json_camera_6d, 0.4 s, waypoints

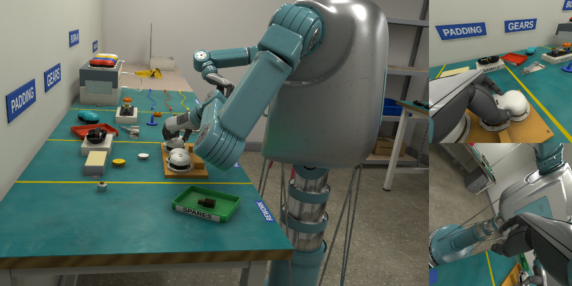R 37 -137 1463, -2 100 -8, 79 -4 -61, 12, tips 17 39 125, 21 88 125, 6 45 63. L -129 -12 1250, -17 58 80, 98 3 18, 22, tips 14 -21 124, 16 -69 125, 6 -45 63. Base. Camera 431, 9 -95 -31
{"right": {"position": [0.037, -0.137, 1.463], "rotation": [0.613, 0.075, 0.787, 0.790, -0.039, -0.612], "gripper": 0.012, "thumb": [0.017, 0.039, 0.125], "index": [0.021, 0.088, 0.125], "middle": [0.006, 0.045, 0.063]}, "left": {"position": [-0.129, -0.012, 1.250], "rotation": [-0.082, -0.816, 0.572, 0.983, 0.029, 0.183], "gripper": 0.022, "thumb": [0.014, -0.021, 0.124], "index": [0.016, -0.069, 0.125], "middle": [0.006, -0.045, 0.063]}, "base": [0.000, 0.000, 0.000]}

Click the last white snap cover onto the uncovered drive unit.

{"right": {"position": [0.037, -0.136, 1.463], "rotation": [0.613, 0.075, 0.787, 0.790, -0.039, -0.612], "gripper": 0.012, "thumb": [0.018, 0.039, 0.125], "index": [0.021, 0.088, 0.125], "middle": [0.006, 0.045, 0.062]}, "left": {"position": [-0.129, -0.014, 1.249], "rotation": [-0.096, -0.817, 0.569, 0.980, 0.023, 0.199], "gripper": 0.006, "thumb": [0.015, -0.034, 0.122], "index": [0.017, -0.056, 0.122], "middle": [0.006, -0.045, 0.063]}, "base": [0.000, 0.000, 0.000]}
